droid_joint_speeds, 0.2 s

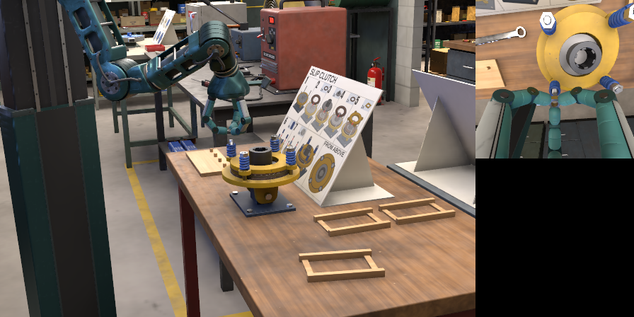R joints -28 16 103 44 -112 108, 373 239 162, 0 0 -100, 50 -86 0, 13, tips 0 -15 135, 13 7 135, -13 7 135. Torso joints 824. Base. Camera 1456 -641 529, -74 61 -29, 65 76 -4

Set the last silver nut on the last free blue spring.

[0.00, 0.00, -0.01, 0.00, 0.00, 0.00, 1.00, 0.000, 0.000, 0.000, 0.000, 0.000, 0.000, 0.000, 0.000, 0.000, 0.000, 0.000, 0.000, 0.00]
